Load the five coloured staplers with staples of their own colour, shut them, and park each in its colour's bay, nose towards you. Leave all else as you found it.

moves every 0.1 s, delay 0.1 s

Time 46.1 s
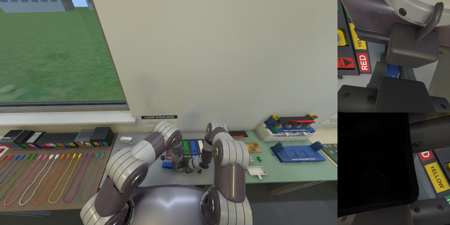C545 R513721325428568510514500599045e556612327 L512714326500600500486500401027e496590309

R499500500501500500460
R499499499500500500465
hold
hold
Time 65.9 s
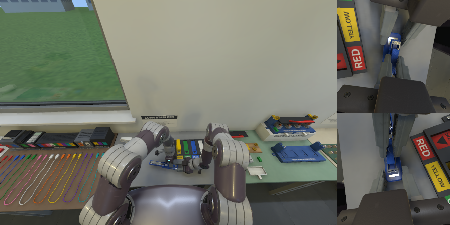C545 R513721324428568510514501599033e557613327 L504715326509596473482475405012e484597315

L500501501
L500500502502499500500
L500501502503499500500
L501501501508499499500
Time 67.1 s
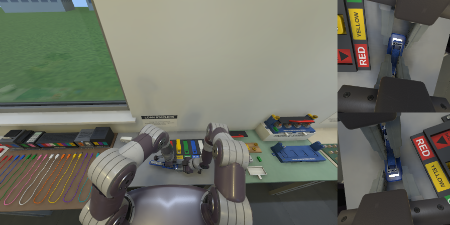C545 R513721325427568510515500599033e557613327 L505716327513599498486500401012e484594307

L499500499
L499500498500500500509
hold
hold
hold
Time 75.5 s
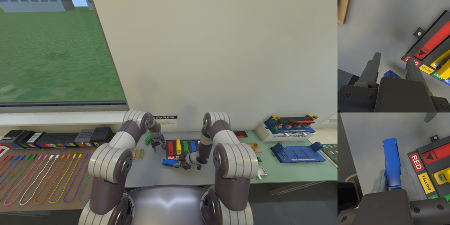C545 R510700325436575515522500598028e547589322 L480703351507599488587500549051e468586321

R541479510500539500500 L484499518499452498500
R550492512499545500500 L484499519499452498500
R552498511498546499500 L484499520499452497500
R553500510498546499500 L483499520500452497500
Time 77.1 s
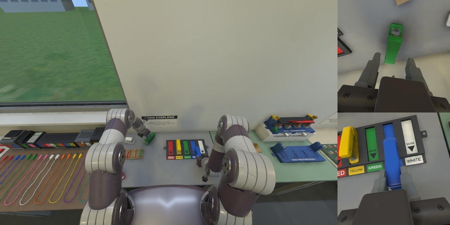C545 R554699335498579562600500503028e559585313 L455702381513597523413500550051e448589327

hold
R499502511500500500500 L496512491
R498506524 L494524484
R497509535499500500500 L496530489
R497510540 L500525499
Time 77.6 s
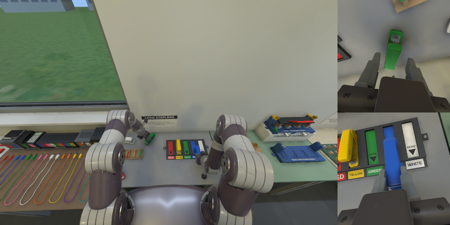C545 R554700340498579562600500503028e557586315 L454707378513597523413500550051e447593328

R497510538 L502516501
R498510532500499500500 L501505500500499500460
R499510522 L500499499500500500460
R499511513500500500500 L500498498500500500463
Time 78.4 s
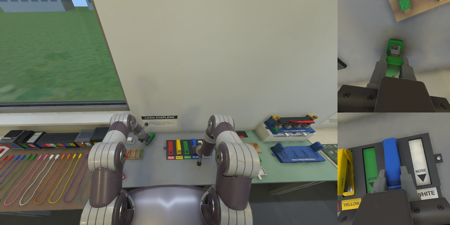C545 R553710360498580560600500503028e554594322 L454715378513597522413500550027e448599329

R500502500504500500500
R500503498507500500500 L500497500
R500501498 L500491500
L500485499
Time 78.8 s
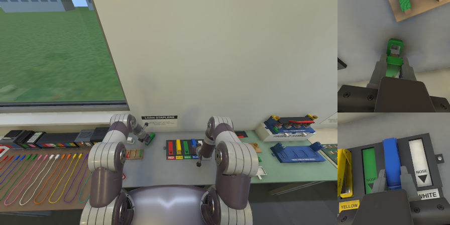C545 R553712360498577564600500503028e554598323 L454715378513597522413500550027e448599329

R500498500501500500500 L499478499
L499476499
L500483499
hold
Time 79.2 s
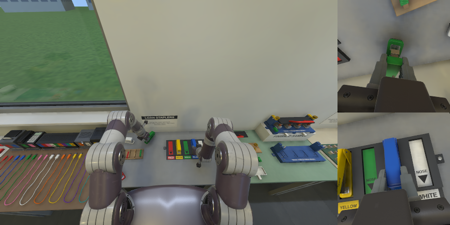C545 R553712360498576565600499503028e554598322 L454707378513597522413500550027e448592327

hold
hold
R500501499 L504490496500506500500
R500502498501500500513 L509482491500514500500
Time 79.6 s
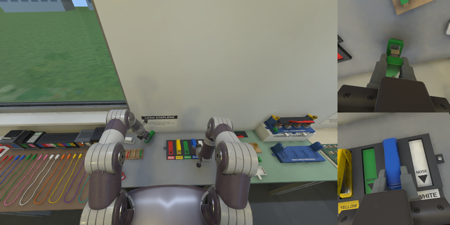C545 R553712360498576565600500503028e554598322 L454706378513597522414500550027e448591327

R500502498 L517484483499527501500
L524491476498540502500
L527496474498547503500
R500497497 L525498475499549503500
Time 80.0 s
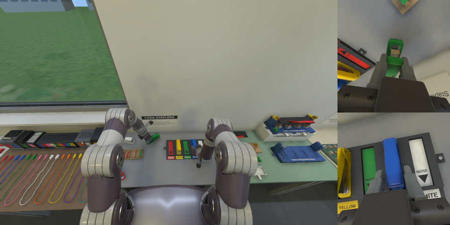C545 R553713359498575566600499503041e554600323 L462700370519597513444500583027e450586324

R499488487 L523499476499549502500
R496480476500497500515 L521500477500550502500
R486486469501485500500 L520500478500550503500
R477498468502470500500 L519499479501549503500
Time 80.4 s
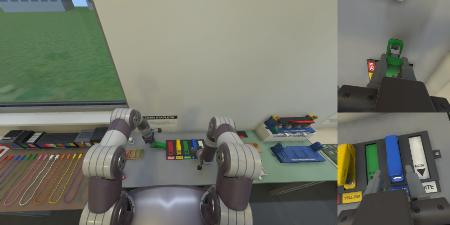C545 R552708353496575566600499507055e554595320 L471701361519598498513500599027e456585323

R471508469503458500500 L519498480501548502500
R469511470503452501500 L518499481501548502500
R469513468502450502500 L517499482502549502500
R470512467502450503500 L516499482503549502500
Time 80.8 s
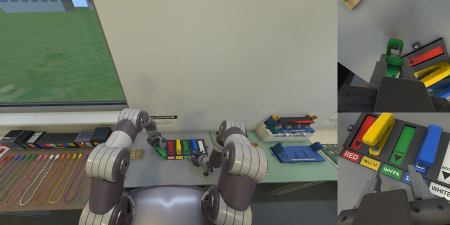C545 R539711341458573555579499561056e565599318 L478700353510599489574500567027e463585322

R470513465502451503500 L516499482503549501500
R471514465501454502500 L517499482502549501500
R475512470500467502500 L517499482502549500500
R481509477500481501500 L517499483503548499500
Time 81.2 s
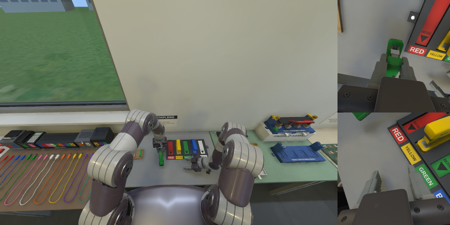C545 R527716328430569518525499597056e570606321 L485701346499599490600501501027e472584318

R490505487500492501500 L518499483503548499500
R496501494500497500500 L519499481502548499500
L520498481501548498500
L521499481501549498500
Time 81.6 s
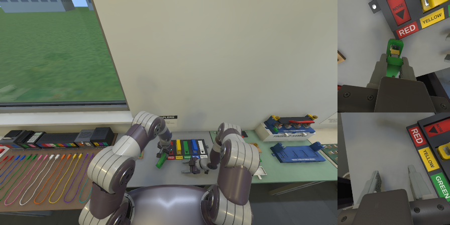C545 R524718323428568510514500599056e568609323 L494701339496600496577500436027e479582313

L522499480502549497500
L523501478501548497500
L523505478500545497500
L521511479500540498500
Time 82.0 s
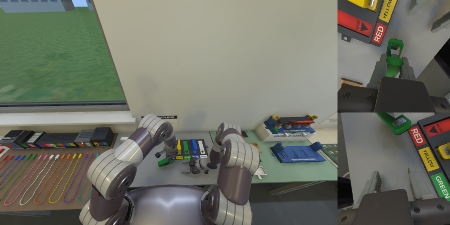C545 R524718323428568510514500599056e568609323 L503701331498600500517500401027e486580307

L513517487500525498500
L506521495500510499500
L504519498
L507514498
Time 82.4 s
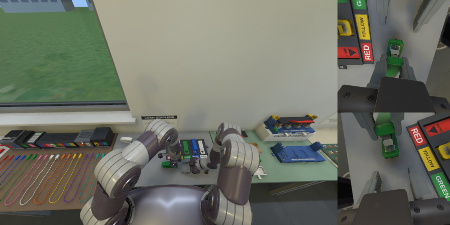C545 R523718323428568510514500599056e568609323 L508709326500600500486500401028e491585306

L508513497
L507512497
L504509498
L503507498
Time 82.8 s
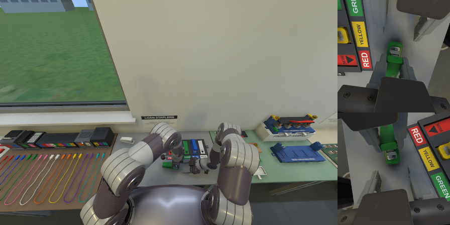C545 R523718323428568510514500599056e568609324 L511713326498600500486500401028e495590306

hold
hold
hold
R489503501500500500490
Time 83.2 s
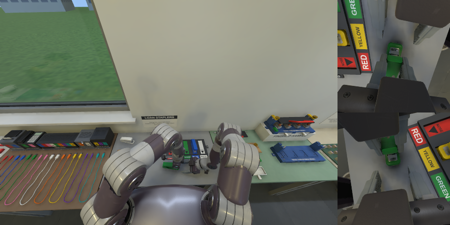C545 R523718323428568510514500599056e568609324 L512714326498600500486500401027e496592306

R478506503
R475507503
R479505503
R487503502
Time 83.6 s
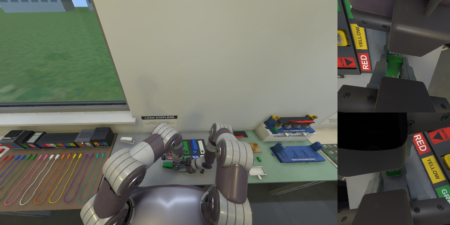C545 R516721324428569510514500599046e561611325 L512714326498600500486500401027e496592306

R493502501
hold
R499500499
hold
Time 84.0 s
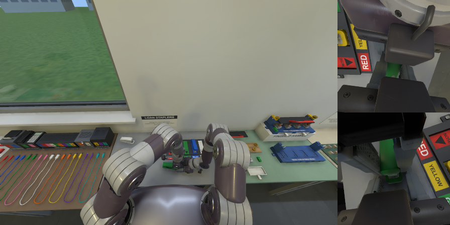C545 R513722325428569510514500599046e557613326 L512714326498600500486500401027e496592306

R499500499500500500460
R499500499500500500460
R499499500501500500467
hold
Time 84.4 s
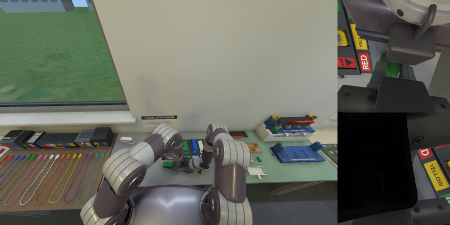C545 R513722325428568510514500599033e557613326 L512714326498600500486500401027e495592306

hold
hold
L499498498498499495500
R499500500 L498495498498499493500
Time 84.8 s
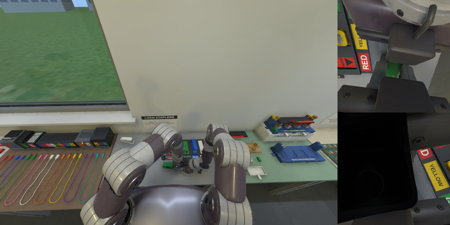C545 R514722325428569510514500599033e557613326 L512714326499600500486500401027e495592306

R499500500 L496491499498499490500
L495488499498499488508
R499500500500501500500 L492483500498500490500
L489478500499500495500
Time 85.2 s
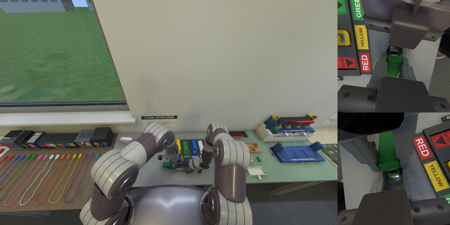C545 R513722325427568510513500599033e557613326 L511711326514599498486500401028e488589306

L483475501
L478474501500499502500
L469475503500499504500
L462479504501499505500
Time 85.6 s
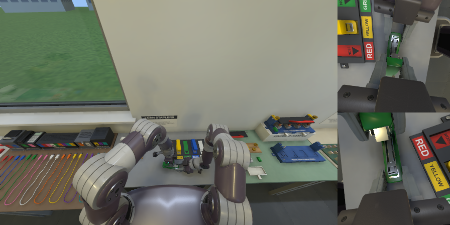C545 R513722325427568510514500599033e557613326 L504701327516599498486500401028e480582304

L455487505501500506500
L452495505501500507500
L451505505500500507500
L454513505500499507500
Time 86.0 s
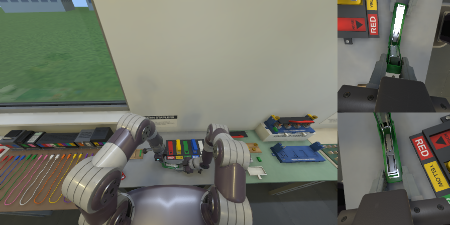C545 R513722325427568510514500599033e557613326 L487697330510599499486500401028e471575305

L459521504501500507500
L465526503501500506500
L473530502501500505500
L479532501500500505500
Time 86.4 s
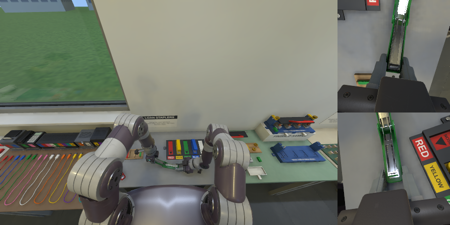C545 R513722325427568510514500599033e557613326 L471707332504600499486500401028e465581311

L487531501
L493528500
L497523499501500501500
L499517499
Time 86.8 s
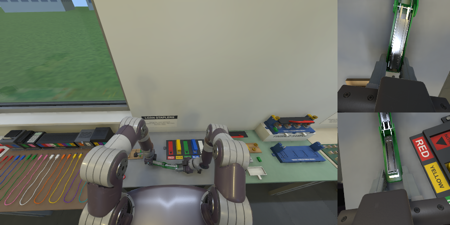C545 R513722325427568510514500599033e557614326 L467719332501600499486499401028e464592317

L500509498
L500504498500500501519
L500504498
hold
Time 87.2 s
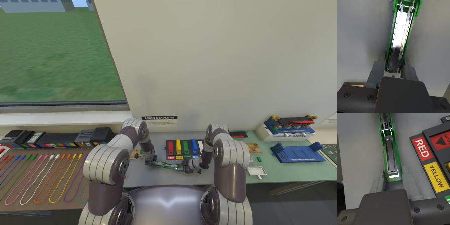C545 R514722325427568510514500599033e557613326 L467722332500600499486499401047e464596319

hold
hold
hold
L499498500
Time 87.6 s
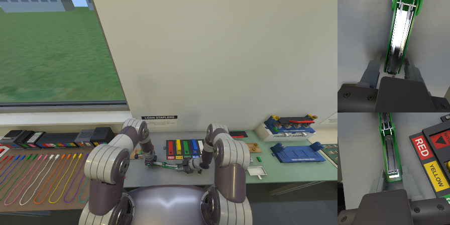C545 R514722325428568510514500599033e557613326 L467723332500600499486499401047e464596319

L494491500
L488484501
L482477502501497500500
L477475504500492500500
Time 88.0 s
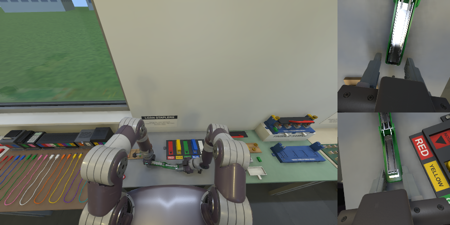C545 R514722325428568510514500599033e557613326 L464718332500600500486500401047e462593318

L478480508500479500500
L481487511500466500500
L484492514500459500500
L486494514500456500500
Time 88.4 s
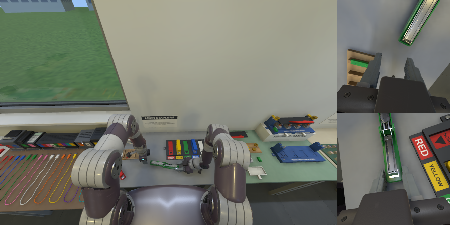C545 R514722325428568510514500599033e557613326 L456711336500600500522500402047e455586317

L487497514500455500500
L487498514500455500500
L488499515500455500500
L488499516500455500479
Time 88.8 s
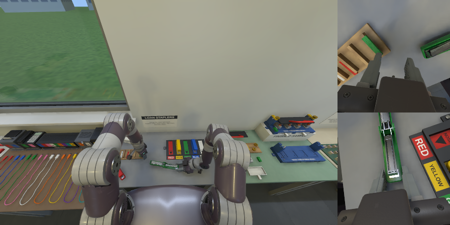C545 R514722325428568510514500599033e557613326 L450710343500600500577500436047e451587318

L487500517500456500500
L487500517500458500500
L489503514500468500500
L492505510500480500500
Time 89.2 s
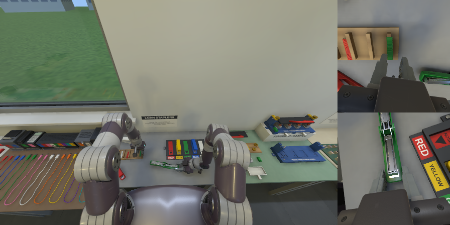C545 R514722325428568510514500599033e557613326 L445711350500600500600500492026e447589321

L496503505501491500500
L499500502501497500500
hold
hold
hold
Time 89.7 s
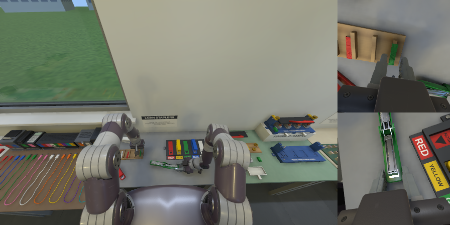C545 R514722325428568510514500599033e557613326 L443712352500600500600500504026e446591322

hold
L499508498
L498516497
L499517498
L500513499
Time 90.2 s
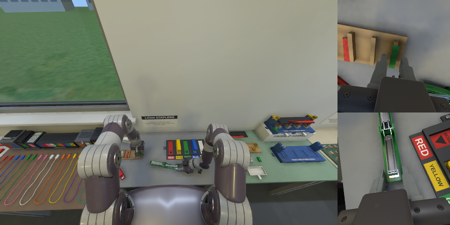C545 R514722325428568510514500599033e557613326 L443716352500600500600500504026e445594323

L500507499
L500503500
hold
L500500499500500500484
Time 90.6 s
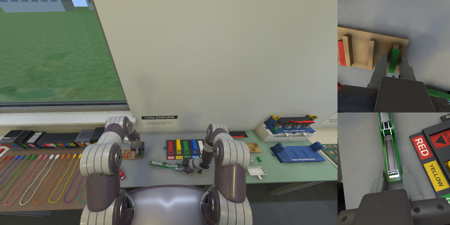C545 R514722325428568510514500599033e557613326 L443719352500600500600500504026e445598324

hold
hold
hold
L500499499
L500497499
